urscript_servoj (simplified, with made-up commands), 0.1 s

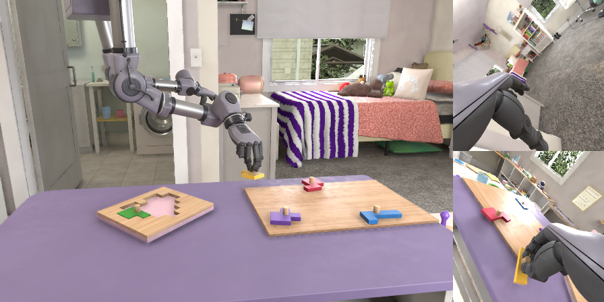R joints -6 -2 80 -48 -75 97, 359 -378 64, 0 -13 -99, 10 -99 13, 7, tips 15 36 124, 21 59 125, 5 56 124, -12 41 57, -27 39 52. L joints 4 2 79 -28 -34 21, 549 341 126, 23 27 -94, -96 -12 -26, 96, tips 15 12 123, 26 -105 124, 5 -106 125, -16 -106 122, -40 -102 103. Torso joints 621. Base. Camera -200 -1284 413, 44 85 -27, 89 -46 -1
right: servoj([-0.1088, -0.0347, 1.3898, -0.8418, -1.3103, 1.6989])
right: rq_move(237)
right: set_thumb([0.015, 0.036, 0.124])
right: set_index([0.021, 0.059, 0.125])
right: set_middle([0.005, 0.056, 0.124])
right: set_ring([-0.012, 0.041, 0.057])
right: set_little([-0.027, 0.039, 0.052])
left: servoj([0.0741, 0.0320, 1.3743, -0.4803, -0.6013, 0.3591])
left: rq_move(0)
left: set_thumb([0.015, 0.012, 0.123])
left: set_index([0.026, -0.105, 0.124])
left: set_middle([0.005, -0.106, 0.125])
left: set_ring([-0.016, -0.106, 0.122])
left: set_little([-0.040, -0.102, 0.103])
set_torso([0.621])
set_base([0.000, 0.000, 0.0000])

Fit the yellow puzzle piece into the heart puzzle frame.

right: servoj([-0.2057, -0.0208, 1.5091, -0.8318, -1.2186, 1.5754])
right: rq_move(255)
right: set_thumb([0.016, 0.043, 0.122])
right: set_index([0.021, 0.053, 0.123])
right: set_middle([0.005, 0.054, 0.123])
right: set_ring([-0.012, 0.042, 0.056])
right: set_little([-0.027, 0.040, 0.051])
left: servoj([0.0743, 0.0319, 1.3740, -0.4816, -0.6008, 0.3598])
